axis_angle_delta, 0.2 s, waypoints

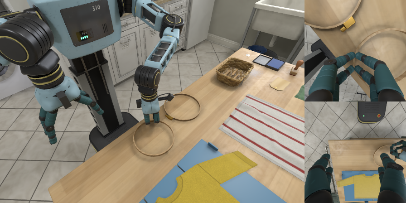R 469 -263 233, 0 0 -100, 0 100 0, 112, tips 19 -66 131, 19 66 131, -19 66 131, -19 -66 131. L 489 -18 29, 2 -1 -100, 85 -52 2, 0, tips 18 7 130, 19 -7 130, -19 -9 130, -19 6 131. Camera 815 -283 569, -53 45 -71, 68 74 -4

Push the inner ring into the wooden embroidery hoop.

right position: 0.0 0.0 0.0; rotation: -0.65 -0.76 -0.02 0.1
left position: -1.9 8.4 3.0; rotation: -0.63 0.77 -0.12 0.3; thumb: 0.1 -1.7 -0.9; index: 0.0 2.8 -1.8; middle: 0.0 2.9 -1.8; ring: 0.0 -2.9 -1.9
